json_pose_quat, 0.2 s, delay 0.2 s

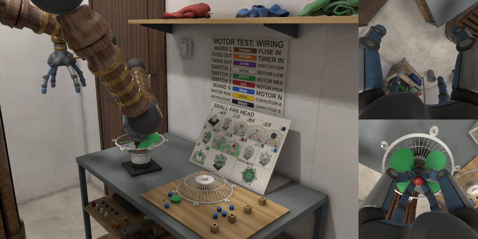R 611 87 166, 0 -1 -100, -35 -94 0, 28, tips 0 -24 179, 24 0 180, 0 24 180, -24 -1 179. L 561 562 324, 0 0 -100, 0 -100 0, 195, tips 0 110 179, 110 0 179, 0 -110 179, -110 0 179. Base. Camera -330 -930 634, 73 62 -28, 64 -77 -1
{"right": {"position": [0.611, 0.087, 0.166], "rotation": [0.002, 0.984, -0.177, 0.002], "gripper": 0.028, "thumb": [0.000, -0.024, 0.179], "index": [0.024, 0.000, 0.180], "middle": [0.000, 0.024, 0.180], "ring": [-0.024, -0.001, 0.179]}, "left": {"position": [0.561, 0.562, 0.324], "rotation": [0.001, 1.000, 0.000, -0.001], "gripper": 0.195, "thumb": [0.000, 0.110, 0.179], "index": [0.110, 0.000, 0.179], "middle": [0.000, -0.110, 0.179], "ring": [-0.110, 0.000, 0.179]}, "base": [0.000, 0.000, 0.000]}

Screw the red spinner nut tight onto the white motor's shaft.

{"right": {"position": [0.611, 0.087, 0.165], "rotation": [0.000, 0.990, 0.144, 0.002], "gripper": 0.035, "thumb": [0.000, -0.027, 0.178], "index": [0.027, -0.001, 0.179], "middle": [0.000, 0.027, 0.179], "ring": [-0.027, -0.001, 0.178]}, "left": {"rotation": [0.000, 1.000, 0.000, -0.001]}}
